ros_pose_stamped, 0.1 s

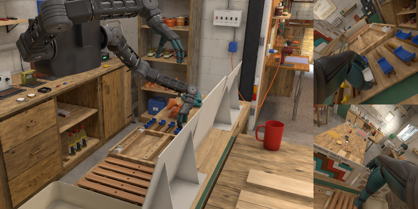R 592 9 590, 0 0 -100, 100 0 0, 96, tips 15 -12 123, 21 106 124, 4 106 125, -13 107 122. L 373 510 52, 1 -9 -100, -21 97 -10, 42, tips 15 -18 124, 24 -74 125, 6 -75 125, -10 -40 61. Base. Camera 1283 -1053 866, -54 76 -35, 81 58 2
right_pose: {position: {x: 0.5921, y: 0.0093, z: 0.5903}, orientation: {x: -0.707, y: -0.707, z: 0.000, w: 0.000}}
right_gripper: {position: 0.0960}
right_thumb: {thumb_x: 0.0149, thumb_y: -0.0120, thumb_z: 0.1231}
right_index: {index_x: 0.0211, index_y: 0.1056, index_z: 0.1242}
right_middle: {middle_x: 0.0039, middle_y: 0.1063, middle_z: 0.1253}
right_ring: {ring_x: -0.0125, ring_y: 0.1067, ring_z: 0.1216}
left_pose: {position: {x: 0.3730, y: 0.5105, z: 0.0520}, orientation: {x: -0.103, y: 0.993, z: -0.048, w: 0.003}}
left_gripper: {position: 0.0419}
left_thumb: {thumb_x: 0.0152, thumb_y: -0.0176, thumb_z: 0.1240}
left_index: {index_x: 0.0239, index_y: -0.0744, index_z: 0.1252}
left_middle: {middle_x: 0.0065, middle_y: -0.0746, middle_z: 0.1246}
left_ring: {ring_x: -0.0100, ring_y: -0.0403, ring_z: 0.0613}
base: {forward: 0.0000, left: 0.0000, turn_left: 0.000}

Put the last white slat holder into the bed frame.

left_pose: {position: {x: 0.3730, y: 0.5104, z: 0.0530}, orientation: {x: -0.103, y: 0.993, z: -0.048, w: 0.003}}
left_gripper: {position: 0.0270}
left_thumb: {thumb_x: 0.0170, thumb_y: -0.0372, thumb_z: 0.1203}
left_index: {index_x: 0.0227, index_y: -0.0636, index_z: 0.1231}
left_middle: {middle_x: 0.0063, middle_y: -0.0648, middle_z: 0.1223}
left_ring: {ring_x: -0.0100, ring_y: -0.0402, ring_z: 0.0596}
base: {forward: 0.0000, left: -0.0001, turn_left: 0.000}
